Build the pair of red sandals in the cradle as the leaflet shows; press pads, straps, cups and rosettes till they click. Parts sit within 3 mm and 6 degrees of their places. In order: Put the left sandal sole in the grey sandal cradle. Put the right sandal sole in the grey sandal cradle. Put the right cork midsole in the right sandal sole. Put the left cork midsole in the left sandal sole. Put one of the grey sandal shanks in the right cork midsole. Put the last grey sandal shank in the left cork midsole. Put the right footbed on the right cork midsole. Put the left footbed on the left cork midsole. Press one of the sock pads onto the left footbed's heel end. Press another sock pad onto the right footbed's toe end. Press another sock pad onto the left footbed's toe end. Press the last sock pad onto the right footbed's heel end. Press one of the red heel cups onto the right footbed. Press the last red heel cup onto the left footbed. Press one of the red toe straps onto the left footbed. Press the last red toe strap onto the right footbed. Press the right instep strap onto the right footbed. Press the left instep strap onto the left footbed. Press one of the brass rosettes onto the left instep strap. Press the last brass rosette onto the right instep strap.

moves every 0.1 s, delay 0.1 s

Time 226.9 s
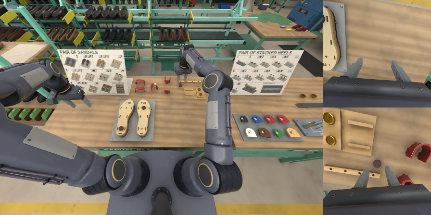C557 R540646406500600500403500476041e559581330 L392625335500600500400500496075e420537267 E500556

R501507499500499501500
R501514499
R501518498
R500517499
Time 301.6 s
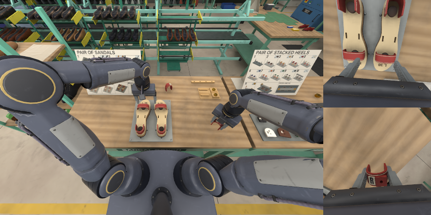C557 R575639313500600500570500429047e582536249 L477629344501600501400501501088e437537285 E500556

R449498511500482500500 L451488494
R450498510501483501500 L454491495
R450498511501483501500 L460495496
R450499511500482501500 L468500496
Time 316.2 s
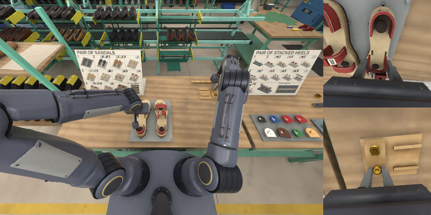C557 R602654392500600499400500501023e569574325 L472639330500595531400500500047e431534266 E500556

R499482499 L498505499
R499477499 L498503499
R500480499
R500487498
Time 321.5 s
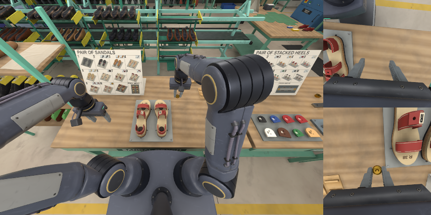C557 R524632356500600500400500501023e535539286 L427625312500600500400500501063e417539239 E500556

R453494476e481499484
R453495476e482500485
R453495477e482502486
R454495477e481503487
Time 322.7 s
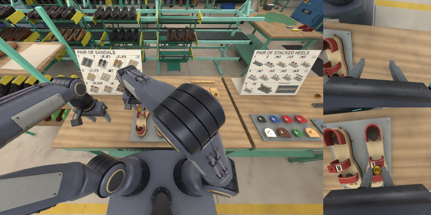C557 R471629331501600500400501501023e512543271 L427625312500600500400500501063e418539240 E500556

R497500498
hold
R501500499
hold
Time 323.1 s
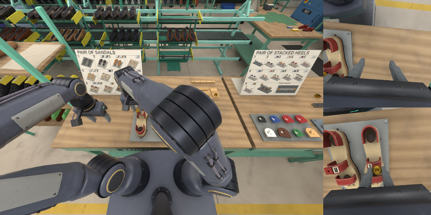C557 R469630330500600500400500501023e511543271 L427625312500600500400500501063e418539240 E500556

hold
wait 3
R503499499 L503499499
hold
hold
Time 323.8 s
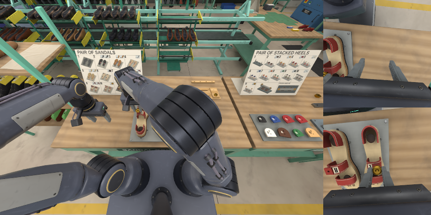C557 R469630330500600500400500501023e511543270 L427625312500600500400500501063e418539240 E500556

hold
R501502499
R502504499
R502505499
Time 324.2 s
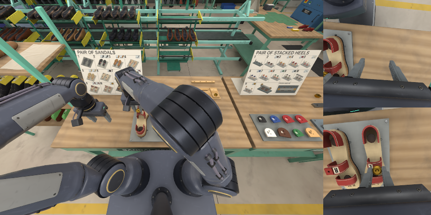C557 R469631330500600500400500501023e511543271 L427625312500600500400500501063e418539240 E500556

R501505499
R501506499
R501505499
R501504499
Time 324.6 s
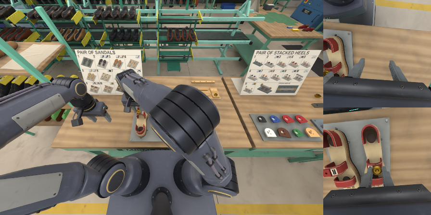C557 R469633330500600500400500501023e511543271 L427625312500600500400500501063e418539240 E500556

R501503499500500500500 L501500500
L501500500
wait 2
R501501499
R501499499
R501498499
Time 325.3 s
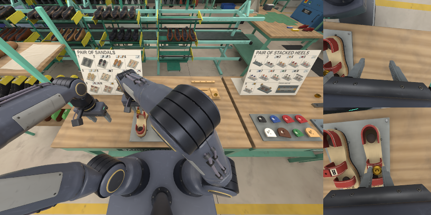C557 R469633330500600500400500501023e511543271 L427625313500600500400500501063e418539240 E500556

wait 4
R501499499500500500519
R501500499
hold
hold
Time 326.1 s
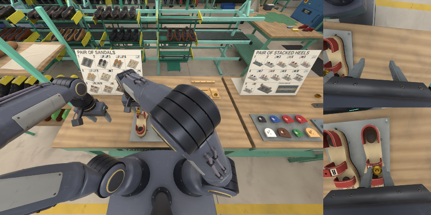C557 R469633330500600500400500501031e511543271 L428625313500600500400500501063e418539240 E500556

hold
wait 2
R502495499
R504489500
R512488504
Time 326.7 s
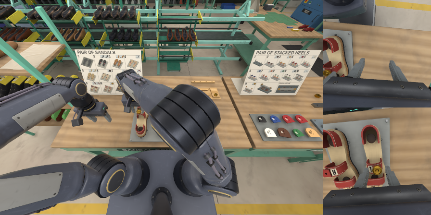C557 R470632330500600500400500501042e511543271 L428625313500600500400500501063e418539240 E500556

R523490508
R536494512e516492503
R545497516e519492505
R548500517e521493508
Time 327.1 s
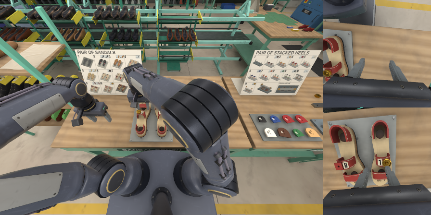C557 R479628334500600500400500501042e517540272 L428625313500600500400500501063e418539240 E500556

R550501518
R550503518
R550504518
R550504518
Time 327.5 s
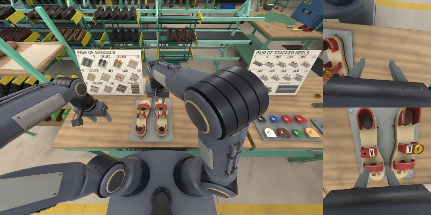C557 R500629342500600500400500501042e526537276 L427625313500600500400500501063e417539240 E500556

R551504517
R549505517
R548505517e513502514
R550506518
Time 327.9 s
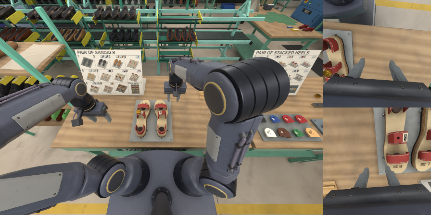C557 R522631350499600500400499500042e536537282 L427625313500600500400500501063e417539240 E500556

R548506517
R550506518
R548505518
R549505518
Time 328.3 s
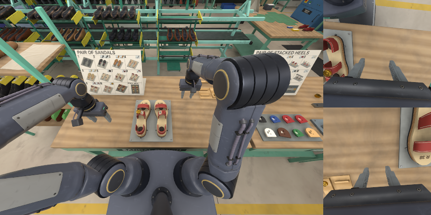C557 R544634358500600500400500500042e543539289 L427625313500600500400500501063e417539240 E500556

R549506517
R549507517
R550507517e514514523
R549506518
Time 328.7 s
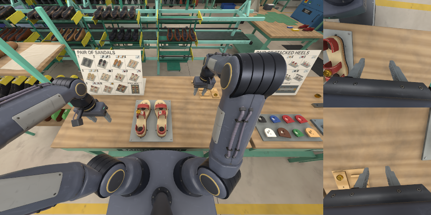C557 R565637366500600500400500500042e551543298 L427625312500600500400500501063e417539240 E500556

R548506518
R547507517
R546507516
R540506514
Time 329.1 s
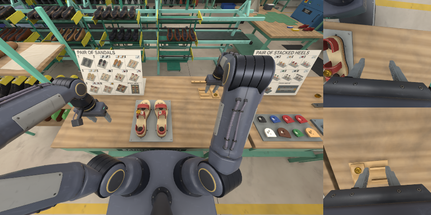C557 R586640374500600500400500500042e559551308 L427625312500600500400500501063e417539240 E500556

R531505511
R521504507
R513503504
R506501502
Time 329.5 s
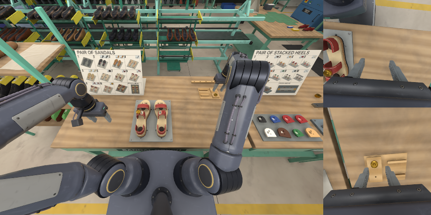C557 R601643379500600500400500500042e566558314 L427625312500600500400500501063e417539239 E500556

R504500501
hold
hold
hold
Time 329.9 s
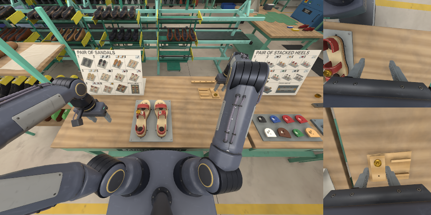C557 R603644380500600500400500501042e567559315 L427625312500600500400500501063e417539239 E500556

hold
hold
R499499499
hold
R499499499
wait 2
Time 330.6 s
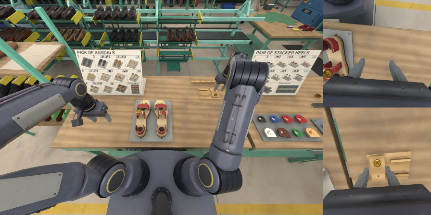C557 R602644380500600500400500501042e567559315 L427625312500600500400500501063e417539239 E500556

R500503498
R500508498
R499514498
R499518498
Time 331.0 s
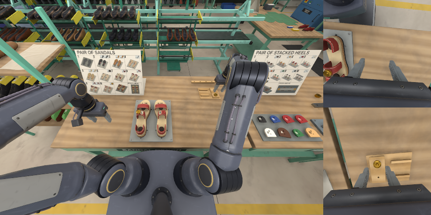C557 R602646380500600500400500501042e567559315 L427625312500600500400500501063e417539240 E500556

R500517498
R501514498
R500509499
R500506499
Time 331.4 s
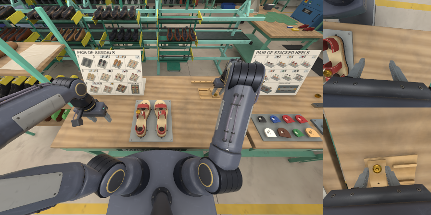C557 R602653379500600500400500501042e568562317 L427625312500600500400500501063e417539239 E500556

R500503499
hold
hold
R500499499500501500460
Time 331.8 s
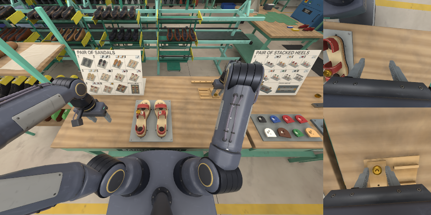C557 R602655379500600500400500501042e568562318 L427625312500600500400500501063e417539239 E500556

R500499499500501500460
R500499499500500500460
hold
R500499499500500500470
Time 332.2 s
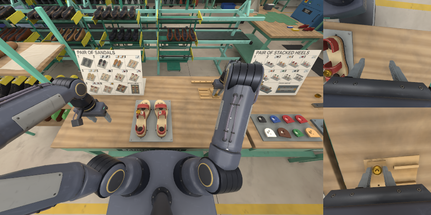C557 R602655379500600500400500501025e568562318 L427625312500600500400500501063e417539239 E500556

hold
hold
R500495499
R500490499
R500482500e495496497
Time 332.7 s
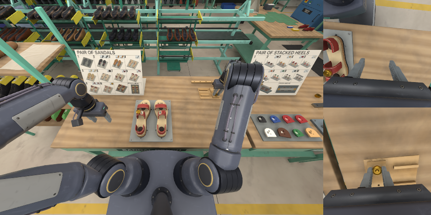C557 R602654379500600500400500501023e568562317 L427625312500600500400500501063e417539239 E500556

R500478500
R499481499
R500487499
R500493499
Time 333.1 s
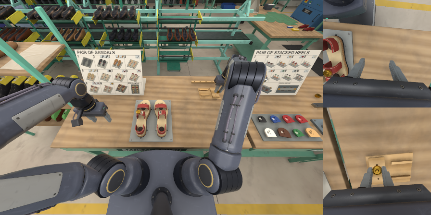C557 R602646379500600500400500501023e566560316 L427625312500600500400500501063e417539239 E500556

hold
hold
hold
R495498496
R488496493
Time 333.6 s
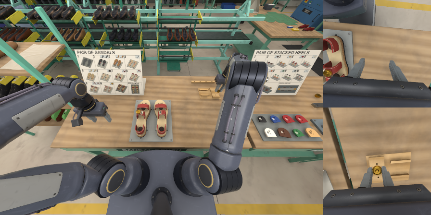C557 R602645379500600500400500501023e566559315 L427625312500600500400500501063e417539239 E500556

R478493488
R468491483
R460489479
R456488476
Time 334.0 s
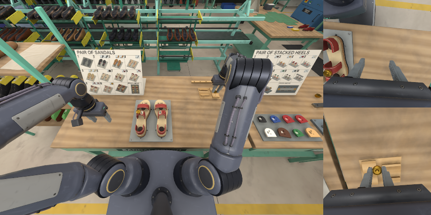C557 R593642375500600500400500501023e562553310 L427625312500600500400500501063e417539239 E500556

R454489475
R454489475
R454489475e481483473
R454489475
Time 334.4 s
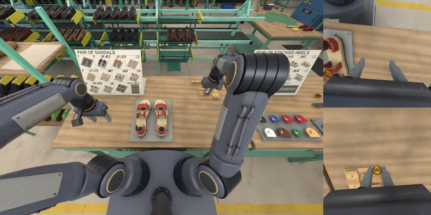C557 R573638365500600500400500501023e554543298 L427625312500600500400500501063e417539240 E500556

R454490476
R455490476500499500500
R455491476
R456491476
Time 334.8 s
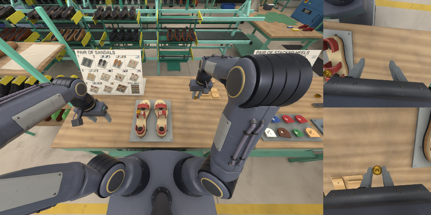C557 R552633354500600501400500501023e547537285 L427625312500600500400500501063e417539240 E500556

R455491475
R455492475e487495480
R453493475
R454495476
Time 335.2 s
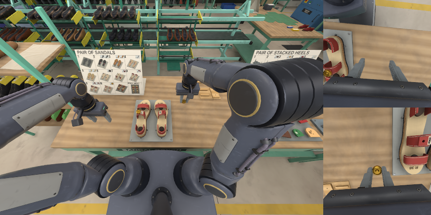C557 R532630344500600500400500501023e543534276 L427625313500600500400500501063e417539240 E500556

R457497476
R460499478
R468501483
R476502487
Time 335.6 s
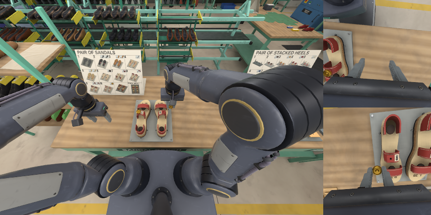C557 R513628334500600500400500501023e537533269 L427625313500600500400500501063e417539240 E500556

R485502491
R493502495
R497502497
R498501498
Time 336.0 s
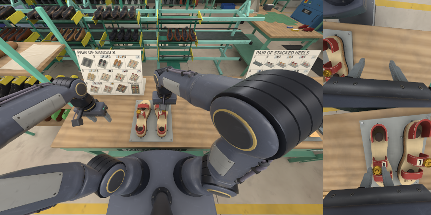C557 R505630331500600500400500501023e534534268 L427625313500600500400500501063e417539240 E500556

R499500498
hold
hold
hold
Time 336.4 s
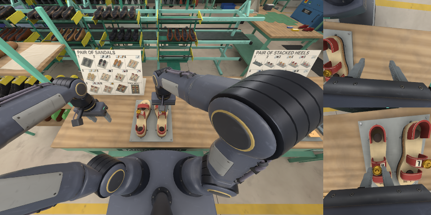C557 R504630330500600500400500501023e533534268 L427625313500600500400500501063e417539240 E500556

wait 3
R502499499
hold
hold
R501500499
hold
hold
R501502499
R501504499
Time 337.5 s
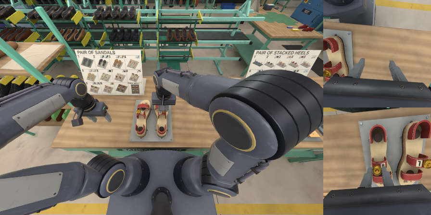C557 R505630330500600500400500501023e534534268 L427625313500600500400500501063e417539240 E500556

R501505499
R501506499
R501506499
R501505499e495502501
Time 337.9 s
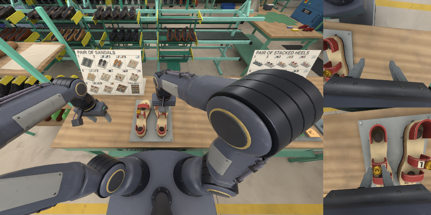C557 R505633330500600500400500501023e533534269 L427625313500600500400500501063e417539240 E500556

R501504499e495502500
hold
hold
R501501499
R501499499
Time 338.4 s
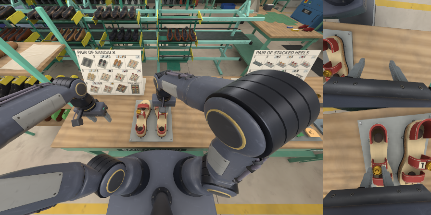C557 R505633330500600500400500501023e532534269 L427625313500600500400500501063e417539240 E500556

hold
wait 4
R501500500500500500519
hold
hold
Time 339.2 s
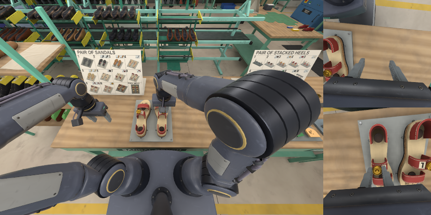C557 R505633330500600500400500501023e532534268 L427625313500600500400500501063e417539240 E500556

hold
hold
R501500499
hold
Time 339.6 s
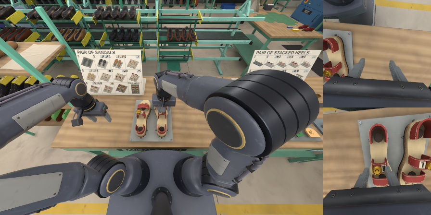C557 R505633330500600500400500501042e532534269 L427625313500600500400500501063e417539240 E500556

hold
R501495499
R502489498
R509484497
R518481496
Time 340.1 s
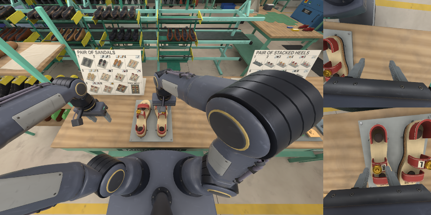C557 R505631330500600500400500500042e533534268 L427625313500600500400500501063e417539240 E500556

R529479494
R538477493
R541477493
R541478493
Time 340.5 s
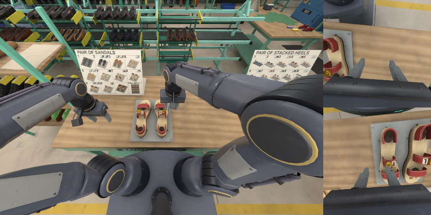C557 R516622328500600500400500501042e546531263 L427625313500600500400500501063e417539240 E500556

R536484493
R529491494
R520498496
R512502498
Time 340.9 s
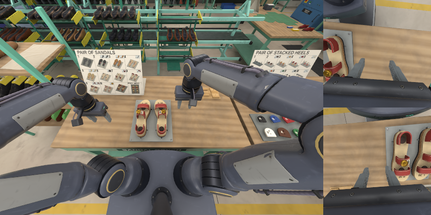C557 R532615325500600500400500500042e562531258 L427625313500600500400500501063e417539240 E500556

hold
R501500499
hold
hold
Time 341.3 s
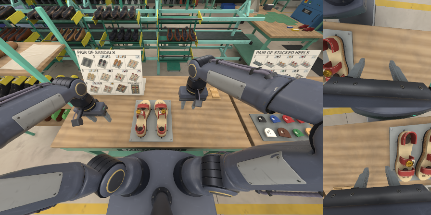C557 R535616325500600500400500501042e564531257 L427625313500600500400500501063e417539240 E500556

hold
hold
R501500499
hold
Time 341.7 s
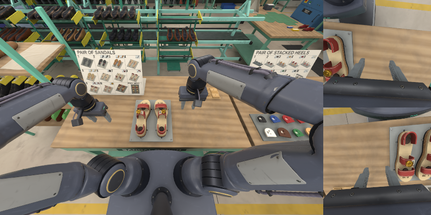C557 R535616325500600500400500501042e564531257 L427625313500600500400500501063e417539240 E500556

hold
hold
hold
hold
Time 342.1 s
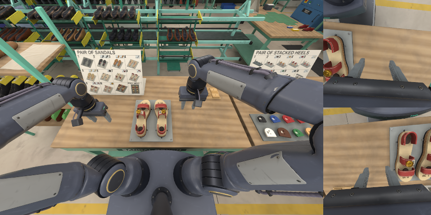C557 R535616325500600500400500501042e564531257 L427625313500600500400500501063e417539240 E500556

done
